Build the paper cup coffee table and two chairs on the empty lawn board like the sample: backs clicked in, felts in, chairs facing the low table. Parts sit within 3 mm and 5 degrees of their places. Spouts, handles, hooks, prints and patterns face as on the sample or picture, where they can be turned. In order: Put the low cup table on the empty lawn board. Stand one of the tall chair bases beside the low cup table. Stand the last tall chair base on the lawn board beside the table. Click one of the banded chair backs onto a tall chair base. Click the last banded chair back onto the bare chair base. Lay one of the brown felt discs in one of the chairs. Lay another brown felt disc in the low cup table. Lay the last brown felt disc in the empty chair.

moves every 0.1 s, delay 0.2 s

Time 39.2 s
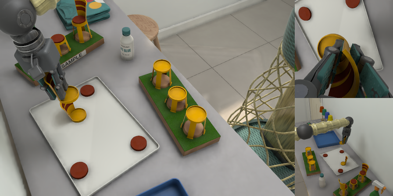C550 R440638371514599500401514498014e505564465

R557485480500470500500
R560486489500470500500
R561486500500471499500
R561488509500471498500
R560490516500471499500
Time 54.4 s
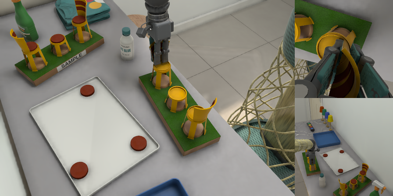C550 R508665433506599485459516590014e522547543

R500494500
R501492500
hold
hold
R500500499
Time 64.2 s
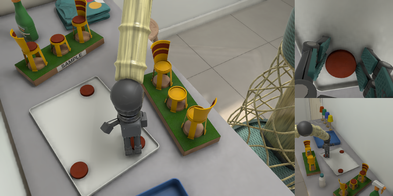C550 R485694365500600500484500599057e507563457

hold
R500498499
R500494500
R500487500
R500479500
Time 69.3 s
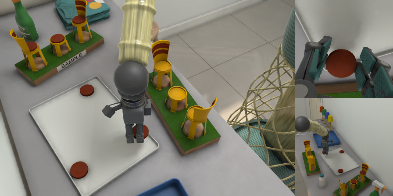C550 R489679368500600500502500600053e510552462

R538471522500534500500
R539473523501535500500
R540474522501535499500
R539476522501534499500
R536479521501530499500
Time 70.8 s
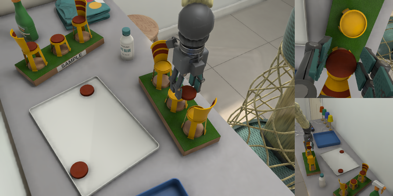C550 R526655389500600500591500542053e539506466

R501500499
hold
hold
hold
hold
R504502495
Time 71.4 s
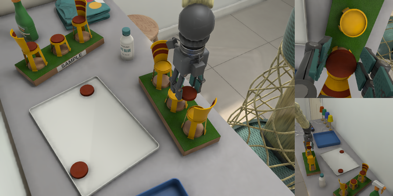C550 R526655389500600500591500542053e539506465

R508505489
R513510482
R517513477
R514513480
R508510487
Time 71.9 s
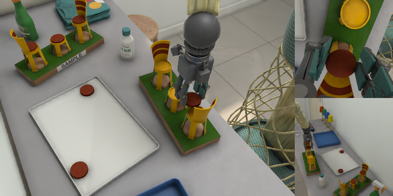C550 R529658384500600500591500542053e539507460

R503508494
R500507499500500500500
R500505500
R500503500500500500505
R500502500
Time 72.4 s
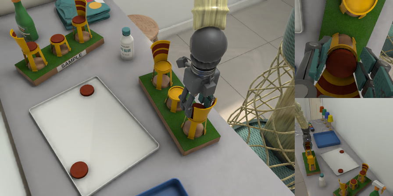C550 R533664378500600500591500542053e540510450

hold
hold
R501499500
R501496500
R501493500
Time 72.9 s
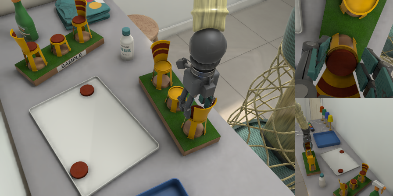C550 R533664378500600500591500542058e540511450

R500488500
R500484500
R500485500
R500490500
hold
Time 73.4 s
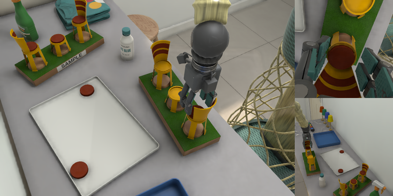C550 R533658378500600500591500542058e541508453

R500499499
hold
hold
hold
hold
R499494503
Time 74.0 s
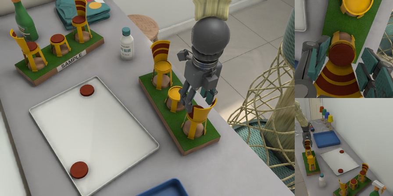C550 R533657378500600500591500542058e541507455

R497488506500499500500
R490484510500494500500
R482485514500487500506
R473493515500477500500
R468503514500470499500
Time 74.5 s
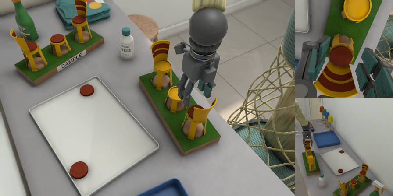C550 R530651381500600500588500548058e541506460

R466508514500468499500
R465509513500467500500e475526529
R467508513500467500500e477526527
R467509513500467500500e478527527
R467511514499467500500
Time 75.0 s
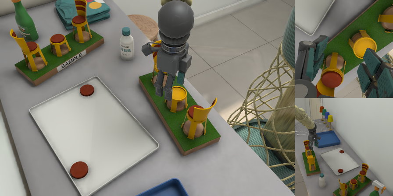C550 R512654389500600500548499588064e527517479

R467511514499467500500
R467511513499467501500
R468511513500467501500
R468512512500466500500
R467513512500466500500
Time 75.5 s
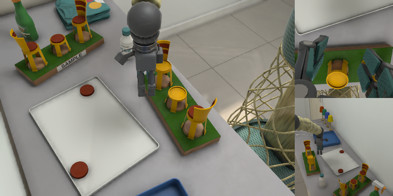C550 R496659396500600500494500600064e516533493

R467514513500467500500
R468513513499467500500
R469513513499467500500
R469514513499467501500
R468515512500467501500
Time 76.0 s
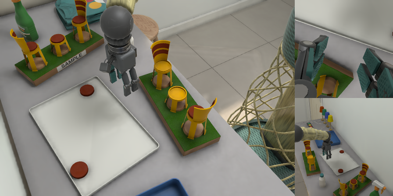C550 R476666404501600500431501572064e509548502

R468515512500467500500
R469515512500466500500
R469516513499466501500
R469517512499467501500
R470517512500468500500
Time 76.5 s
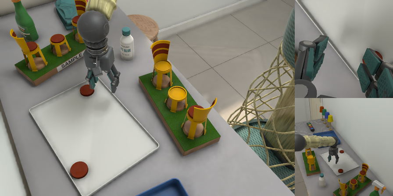C550 R459675411501600501402500518064e505562507

R474515510500471500500
R478512508499475501500
R485508506499482501500
R491505504500489501500
R496502501
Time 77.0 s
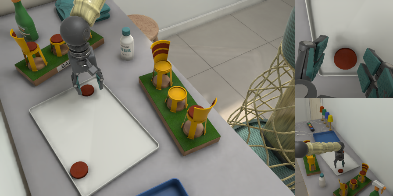C550 R444683417500600500406500465064e503573509

R499500499500499500500
hold
R501500500
hold
hold
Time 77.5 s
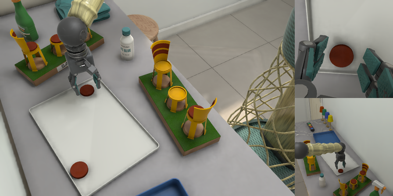C550 R442684418500600500409500459064e502575509

R500503500500500500493
R500507501
R500514502
R500518502
R500516501
